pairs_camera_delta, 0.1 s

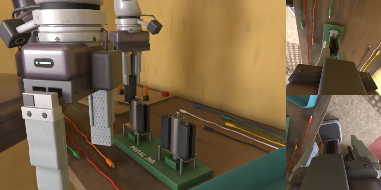R -68 65 281, 1 97 25, -29 24 -93, 94. L -33 -42 662, 1 97 25, 83 -15 54, 23. Base. Camera 304, -1 -97 -25

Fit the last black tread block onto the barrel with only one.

R: position x=+0 y=+0 z=+0 | L: position x=+0 y=+3 z=+1 grip=-22 | base forward=+0 left=+0 turn_left=+0.0
